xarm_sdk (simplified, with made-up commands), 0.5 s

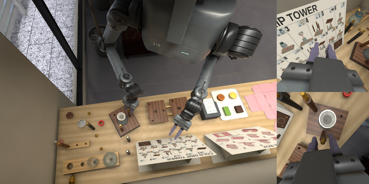R 293 -146 169, 25 -7 -96, -25 -97 0, 36. L 358 166 226, 79 -18 -59, -26 -96 -5, 26. Base. Camera 586 33 1164, -40 -15 -90, -37 93 0
right.set_servo_cartesian([293.3, -146.1, 168.8, 179.7, -15.3, -14.6])
right.set_gripper_position(328)
left.set_servo_cartesian([358.3, 166.3, 226.5, -175.4, -53.7, -18.9])
left.set_gripper_position(239)
base.move(0.0, 0.0, 0.0)

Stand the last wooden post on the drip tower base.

right.set_servo_cartesian([311.0, -162.9, 243.7, 179.6, -15.3, -14.6])
left.set_servo_cartesian([358.3, 166.4, 226.5, -175.4, -53.7, -18.9])
base.move(0.0, -0.1, 0.0)
